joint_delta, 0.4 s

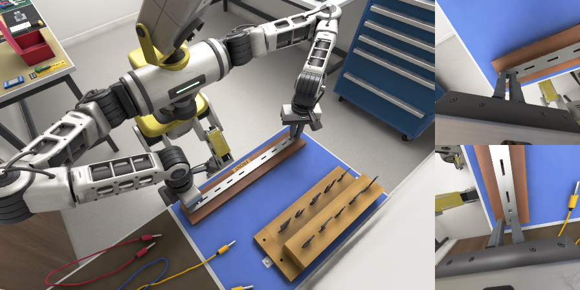R joints 114 46 -117 133 -84 73 -12, 313 -154 780, 1 0 -100, 100 8 1, 16. L joints 111 74 -114 135 91 -83 -154, 310 266 777, 1 0 -100, -56 -83 0, 9. Torso joints 239. Base. Camera 631 -213 1439, -53 29 -79, 56 82 -7

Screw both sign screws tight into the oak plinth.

R495500498495502498494484 L495499496498498505499491
